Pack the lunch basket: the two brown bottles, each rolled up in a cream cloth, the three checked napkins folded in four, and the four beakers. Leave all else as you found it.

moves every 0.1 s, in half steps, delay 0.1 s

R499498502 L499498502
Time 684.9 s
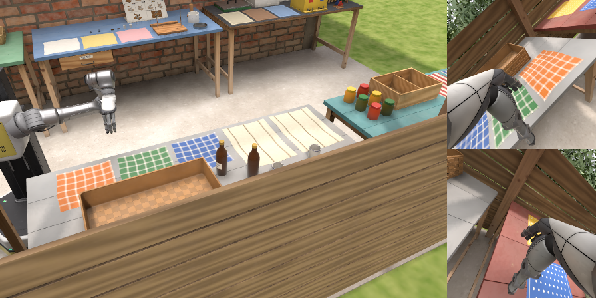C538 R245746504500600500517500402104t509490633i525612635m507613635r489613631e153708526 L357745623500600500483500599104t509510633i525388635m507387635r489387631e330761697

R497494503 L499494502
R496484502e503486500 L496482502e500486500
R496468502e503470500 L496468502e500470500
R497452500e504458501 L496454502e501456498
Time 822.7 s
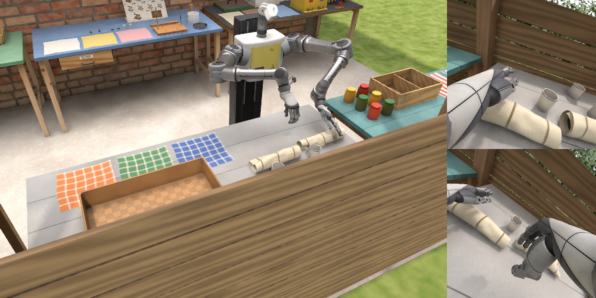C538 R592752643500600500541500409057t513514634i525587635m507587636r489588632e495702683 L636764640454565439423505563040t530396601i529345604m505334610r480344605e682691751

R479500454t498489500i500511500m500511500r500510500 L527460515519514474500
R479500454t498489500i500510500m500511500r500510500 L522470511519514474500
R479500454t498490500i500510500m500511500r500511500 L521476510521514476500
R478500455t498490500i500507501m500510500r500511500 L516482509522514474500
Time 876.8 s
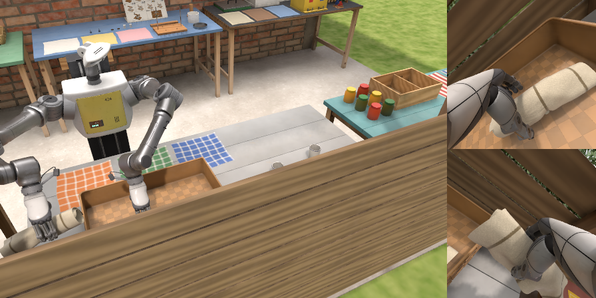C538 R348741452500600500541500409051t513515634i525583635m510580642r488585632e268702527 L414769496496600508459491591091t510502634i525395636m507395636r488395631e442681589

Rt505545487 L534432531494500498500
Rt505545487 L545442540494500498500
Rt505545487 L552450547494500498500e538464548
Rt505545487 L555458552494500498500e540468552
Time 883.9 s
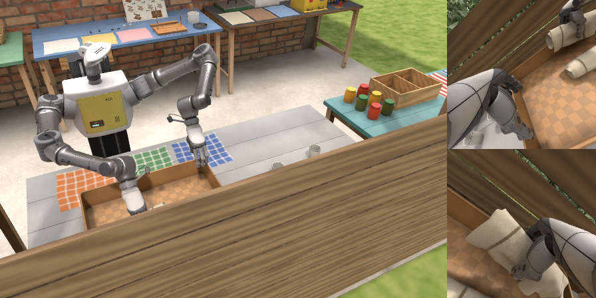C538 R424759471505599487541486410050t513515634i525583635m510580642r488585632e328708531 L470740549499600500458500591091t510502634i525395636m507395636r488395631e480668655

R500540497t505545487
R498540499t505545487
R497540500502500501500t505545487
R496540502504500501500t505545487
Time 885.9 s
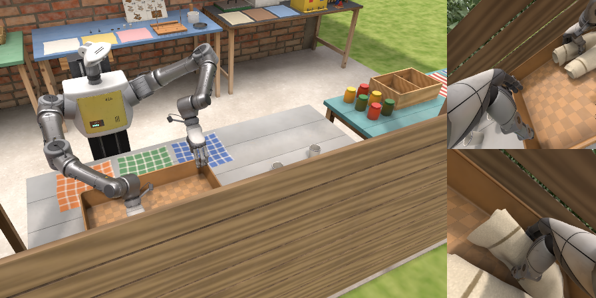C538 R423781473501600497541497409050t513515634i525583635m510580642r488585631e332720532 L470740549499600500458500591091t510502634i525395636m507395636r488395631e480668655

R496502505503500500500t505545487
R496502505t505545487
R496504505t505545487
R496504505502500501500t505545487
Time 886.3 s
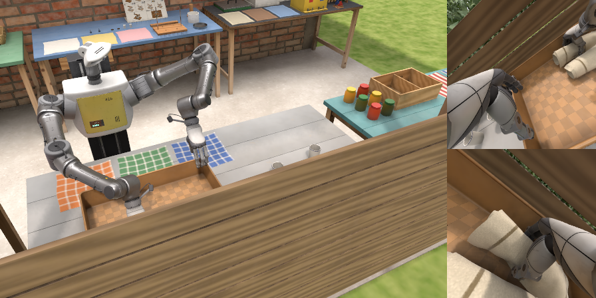C538 R423782473500600498541498409050t513515634i525583635m510579642r488585631e332721532 L470740549499600500458500591091t510502634i525395636m507395636r488395631e480668655

R496504505t505545487
R496504505t505545487
R495506503501502498500t505545487
R496504502t505545487
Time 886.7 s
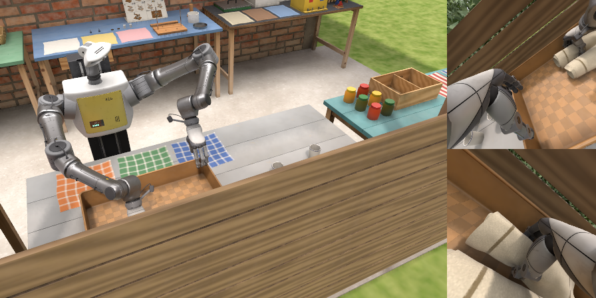C538 R423783474500600499541499409050t513515634i525583635m510579642r488585631e333721533 L470740549499600500458500591091t510502634i525395636m507395636r488395631e480668655

R496494502500500500500t505545487
R497496500t505545487
R497496500t505545487
Rt505545487
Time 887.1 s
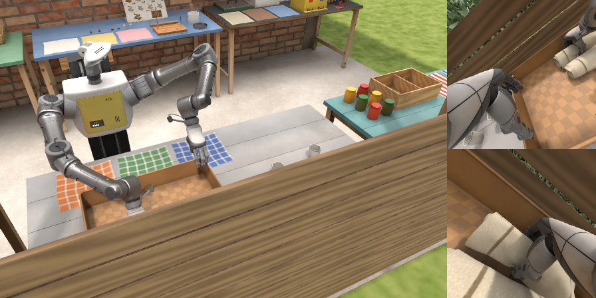C538 R423784473500600499541499409050t513515634i525583635m510579642r488585631e333721533 L470741549499600500458500591091t510502634i525395636m507395636r488395631e480668655

Rt505545487
Rt505545487
R496498502501500498500t505545488m496467490
Rt504538491i499493499m497475493r500497500
Rt501516498i500503500m498495496r501505500
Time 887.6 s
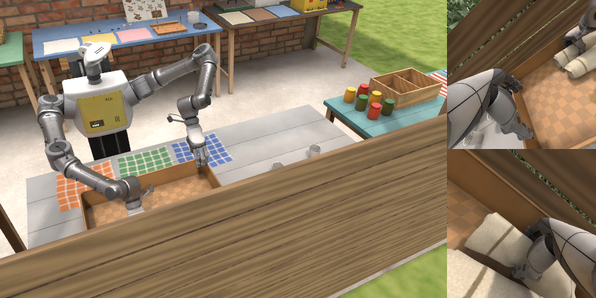C538 R423783474500600499541499409050t513515634i524584635m509579642r488585631e333721533 L470740549499600500458500591091t510502634i525395636m507395636r488395631e480668655

Rt499494500i501512500m499514495r501512500
Rt498489500i501513500m499518494r500512500
R499498502t498486500i500511500m498515495r500509500
Rt499492500i500504500r500503500
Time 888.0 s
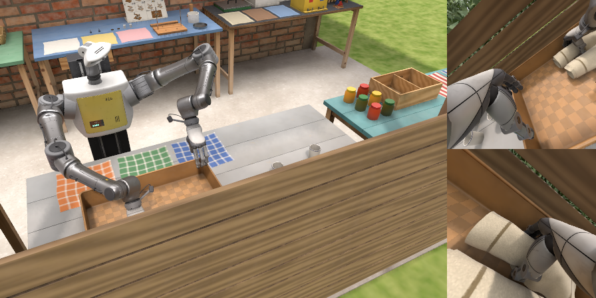C538 R423784473500600500541500409074t511506634i525597636m507596636r489598632e333722533 L470740549499600500458500591091t510502634i525395636m507395636r488395631e480668655

Rm499502499
Ri500499500
Rt500501500
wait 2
R496484502
R496470502
R496452502
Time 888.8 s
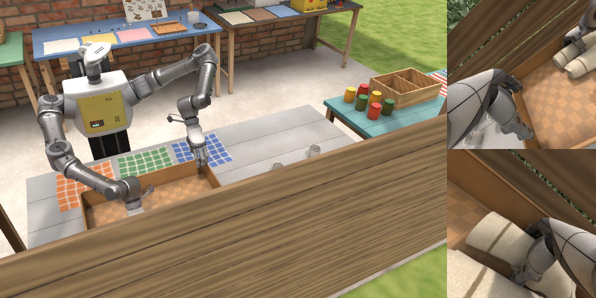C538 R423782473500600500541500409078t511504634i525598636m506598635r489598632e332720532 L470740549499600500458500591091t510502634i525395636m507395636r488395631e480668655

R497442503
R497436503
R497438503
R496438502
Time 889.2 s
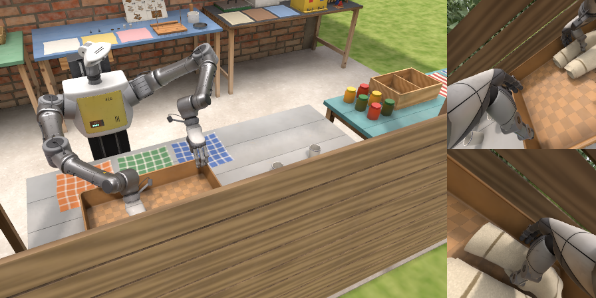C538 R423771473500600500541499409078t511504634i525598636m506598635r489598632e332714532 L470740549499600500458500591091t510502634i525395636m507395636r488395631e480668655

R493440505
R487440510
R481442513
R475444518
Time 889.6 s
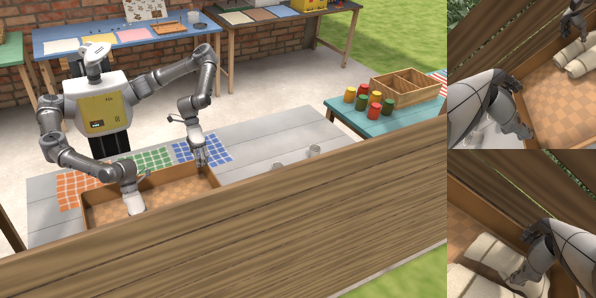C538 R422759474500600499541499409078t511504634i525598636m506598635r489598632e329707531 L470740549499600500458500591091t510502634i525395636m507395636r488395631e480668655

R472448521
R475458518
R483472511
R491486508
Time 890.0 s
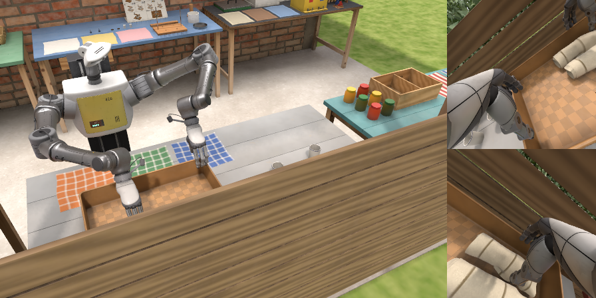C538 R417750478500600499541499409078t511504634i525598636m506598635r489598632e323702530 L470740549499600500458500591091t510502634i525395636m507395636r488395631e480668655

hold
hold
hold
R482498519t500502500i500497500m500496501r500497500 L481498507t501496500i500503500m500503500r500503500
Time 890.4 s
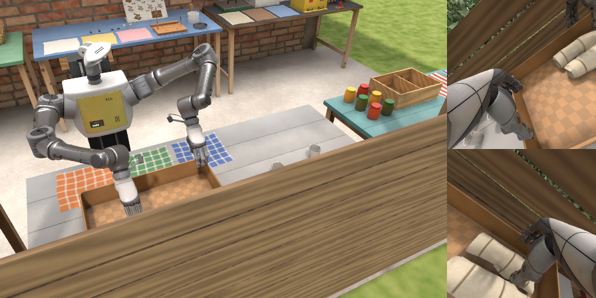C538 R417749478500600500541500409078t511504634i525598636m506598635r489598632e322701530 L470740549499600500458500591091t510502634i525395636m507395636r488395631e480668655

R465498538t501506500i500493500m500493501r500494500 L464500514t501492501i500506500m500506500r500507500
R445496559t501509500i500491500m500490500r500491500 L445502522t502490501i500509500m500509500r500509500
R437496572t502510500i500490500m500490500r500490500 L433504527t502489500i500510500m500510500r500510500
R430496580t501508500i500495500m500495500r500495500e428496486 L427506527t502491500i500510500m500511500r500510500
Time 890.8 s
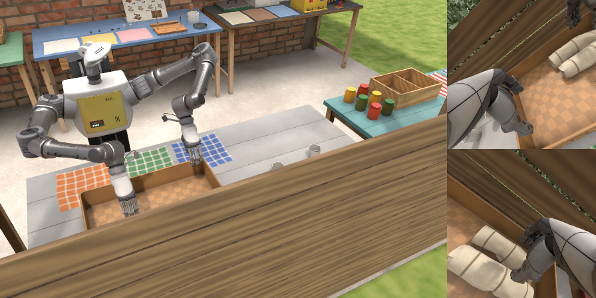C538 R408748489501600499541499409059t512513634i525588636m506588635r489589632e310699527 L461741553500600500458500591071t512492634i525405636m507404636r489404631e479666656

R430496583t501503500i500496500m500496500r500495500e430494490 L427506527t501492500i500510500m500511500r500511500
R430498580t500503500 L427506527t500498500i500501500m500501500r500505500
R430496580t500506499i500495499m500497499 L427506527t501486498i499507499m500504499r500504500
R429496581t500500499i500499500m500499500 L427506530t500501500i500503500m500503500
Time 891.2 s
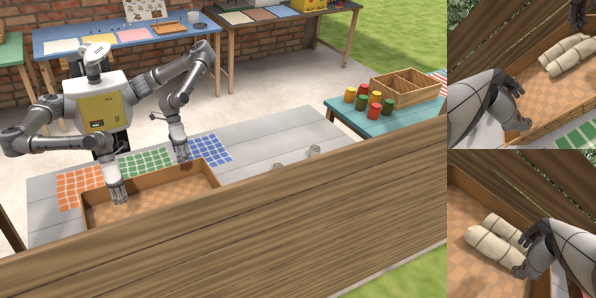C538 R394748505501600499541498409049t513518634i525583635m506584635r489584632e295696525 L446743558500600500458500591055t513483634i525413636m507412635r489414631e476663654

R432496581t500499500 L426506529t500499500i500504500m500505500r500502500e479476475
R432496581 L427506527t500492499i500505499m500503499e475474471
R432496581503500503500 L427506527t500499500i500501500m500501500e473476467
R430496583 L427506527t500502500i500499500e476478464
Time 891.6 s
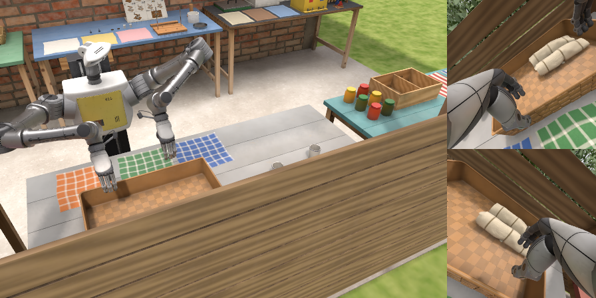C538 R380748521501600499541499409050t513517634i525584636m506584635r489584632e284693526 L432745564500600500458500591042t514477633i524419635m507417635r489415632e472658649

R430496583 L429506529e471476460
R432496581 L429506529
R432496581 L429506529
R432496581 L429506529
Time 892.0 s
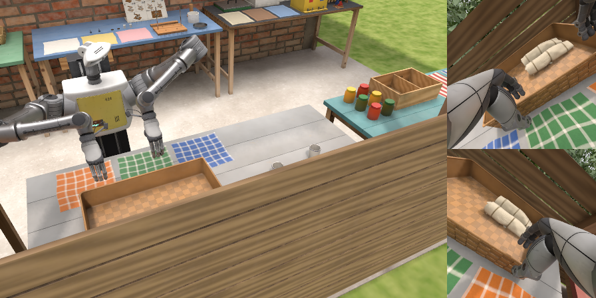C538 R366747538501600499541499409050t513517634i525584636m506584635r489584632e275690528 L417746570500600500458500591049t513482634i525417635m507416635r489415632e465653641

R434498578 L431506526500502500500
R447498565 L445504522
R463498547 L460502516
R481498526 L481502510
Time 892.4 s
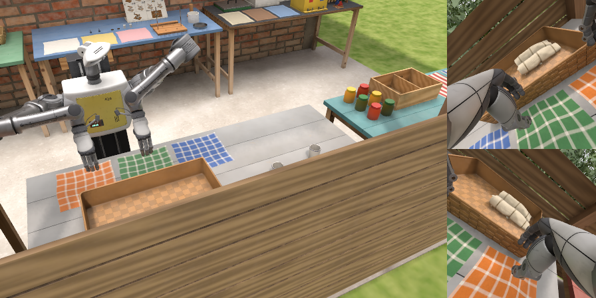C538 R355747550501600500541499409050t513517634i525584636m506584635r489584632e270687530 L406747574500600500459500591049t513482634i525417635m507416635r489415632e458649633

L493500505
hold
R500498503
hold
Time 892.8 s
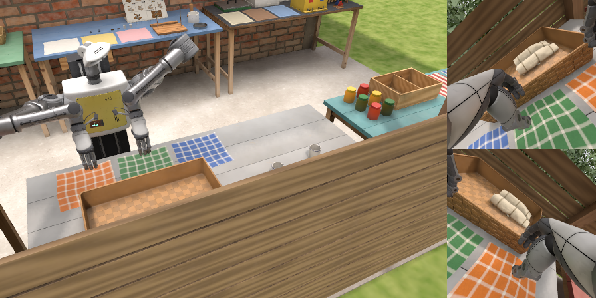C538 R354747551500600500541500409050t513517634i525584636m506584635r489584632e270687530 L405747574500600500459500591049t513482634i525417635m507416635r489415632e458649633

hold
R500500503
R502500504
hold
hold
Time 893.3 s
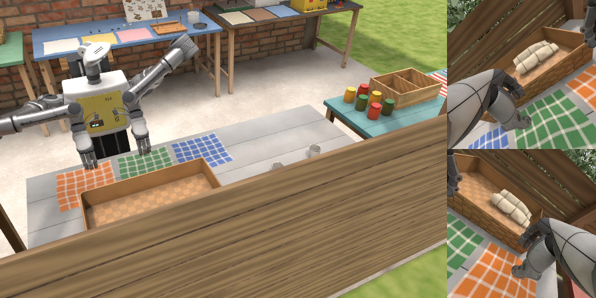C538 R355747552500600500541500409050t513517634i525584636m506584635r489584632e271687530 L405747574500600500459500591049t513482634i525417635m507416635r489415632e458649633

hold
B498497500
B494488500
B487474500
B481461500
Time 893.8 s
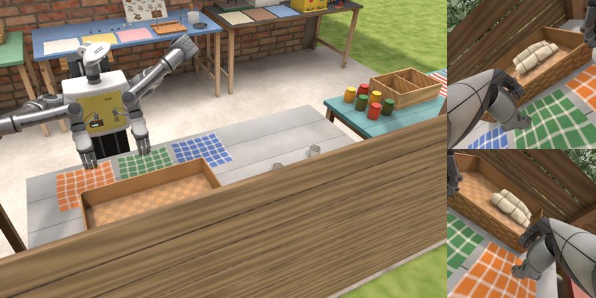C538 R353747552499600500541500409050t513517634i525584636m506584635r489584632e265687530 L403748574499600500459500591049t513482634i525417635m507416635r489415632e452649633

B476452500
B474447500
B473445500
B474447501
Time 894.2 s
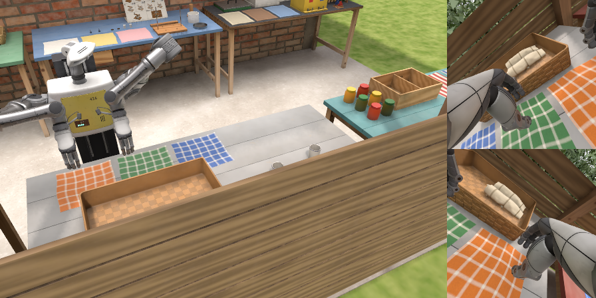C538 R329747553500600500541500409050t513517634i525584636m506584635r489584632e242687531 L379747575500600500459500591049t513482634i525417635m507416635r489415632e429649634

B476453501
B481463500
L503500503 B488476499
L506502502500500500500 B495489500
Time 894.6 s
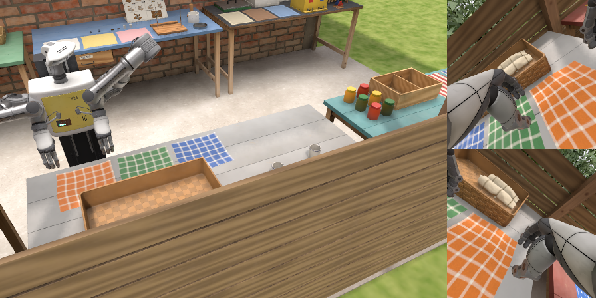C538 R308747554500600500541500409050t513517634i525584636m506584635r489584632e224687532 L358747576500600500459500591049t513482634i525417635m507416635r489415632e411649635

hold
hold
hold
hold
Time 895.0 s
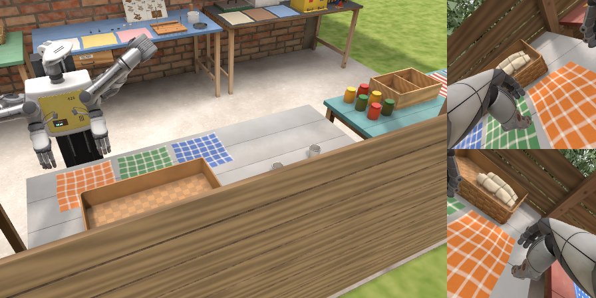C538 R309747554500600500541500409050t513517634i525584636m506584635r489584632e224687532 L359748576500600500459500591049t513482634i525417635m507416635r489415632e411649635

L495496503
hold
hold
R504512498 L501512496
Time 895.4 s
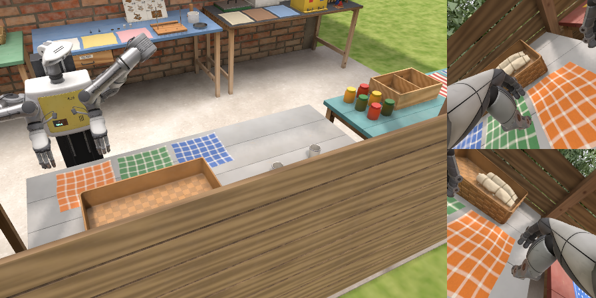C538 R308747554500600500541500409050t513517634i525584636m506584635r489584632e224687532 L358747576500600500459500591049t513482634i525417635m507416635r489415632e410649635

R507526495 L501526490
R510542488 L501542483
R511552483 L503552481
R512558486 L503558481
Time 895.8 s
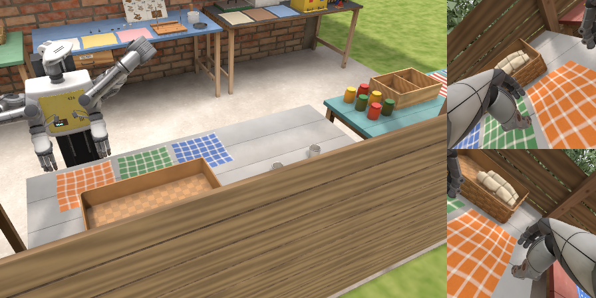C538 R309754552500600500541500409050t513517634i525584636m506584635r489584632e226693530 L358754574500600500459500591049t513482634i525417635m507416635r489415632e410653627

R511560491 L502560486e493534447
R508560494 L501560490e493536447
R504560495 L500560494e494540448
R500562500 L500560497e497544451
